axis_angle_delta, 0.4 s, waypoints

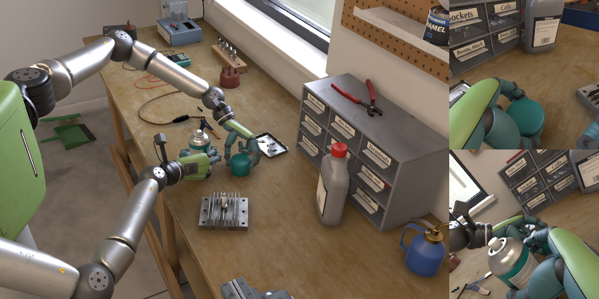R 436 375 91, -13 93 -34, 99 13 0, 65, tips 15 7 124, 24 85 126, 6 88 125, -10 41 66, -21 39 60. L 554 412 31, 1 -61 -79, -100 -1 0, 56, tips 15 -12 124, 24 -82 125, 6 -84 125, -10 -40 63, -21 -39 57. Camera 682 -644 887, -13 79 -60, 99 16 -1

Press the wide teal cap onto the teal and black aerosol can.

right position: 0.0 0.1 0.1; gripper: 4.5; thumb: 0.2 3.4 -0.6; index: -0.1 -1.7 -0.1; middle: 0.0 -1.8 -0.3; ring: 0.0 0.0 -0.4; little: 0.0 0.1 -0.4
left position: 0.0 0.0 0.2; rotation: 0.82 0.02 -0.57 0.4; gripper: 3.8; thumb: 0.2 -3.2 -0.7; index: -0.1 1.7 -0.2; middle: 0.0 1.8 -0.4; ring: 0.0 0.0 -0.5; little: 0.1 -0.1 -0.3
